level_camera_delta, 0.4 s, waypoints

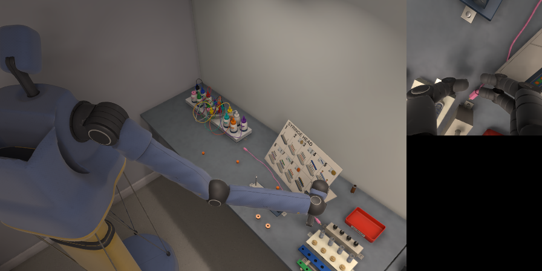R 412 1377 739, 0 100 0, 44 0 90, 20, tips 0 -22 159, 15 20 160, -15 20 160. Base. Camera 1402, -7 70 71, 99 10 0

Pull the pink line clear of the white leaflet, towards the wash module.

R505500520500500500501t500499500i500500500m500501500 B500500500
